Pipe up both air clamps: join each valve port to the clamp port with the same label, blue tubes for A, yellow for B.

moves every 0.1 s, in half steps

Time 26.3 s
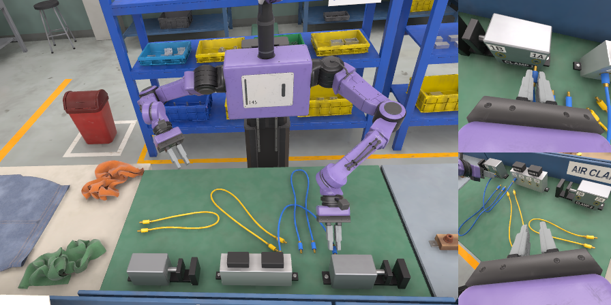C541 R442696463545562435418500443024e394690574 L560734399496570428400500506012e623681495

L500500487
L499500481
L499500479
L499498479
L501498478
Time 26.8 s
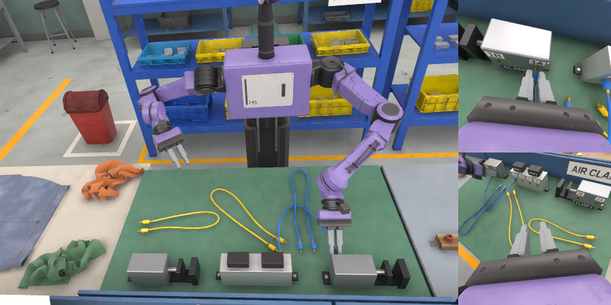C541 R442696463545562435418500443024e394690574 L560734395496570429400500505012e621680493

L500498477
L498498473
L498500473498500501500
L500500470
L500500470
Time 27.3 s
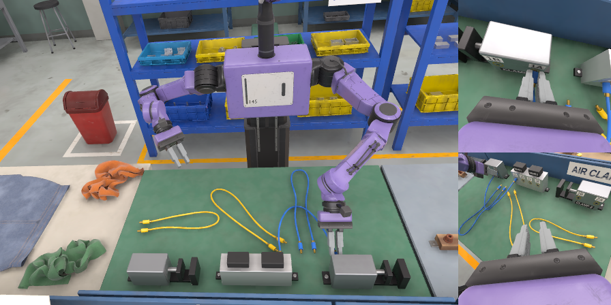C541 R442695464545562435418500443024e394690574 L560734394496572431400500505012e618680492

L500500470
hold
hold
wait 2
L499498485
L500498494
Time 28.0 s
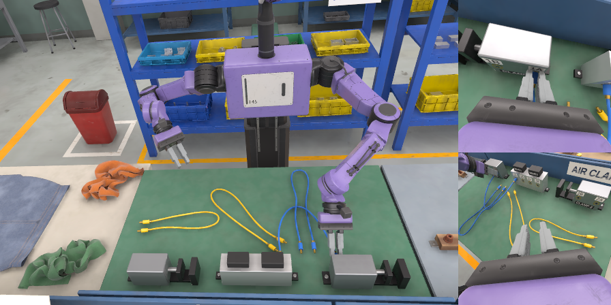C541 R442695464545562435418500443024e394690574 L560734392496572430400500505012e618680491

L500498500
L500498504
L500498506
hold
hold
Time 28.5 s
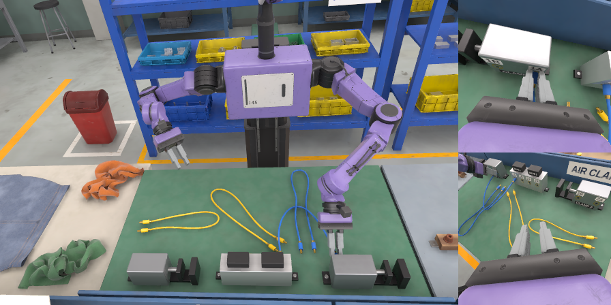C541 R442696463545562436418500443024e394690574 L560734392496570429400500506012e619680492

hold
L499500503500502500511
L500500500
hold
L501500497
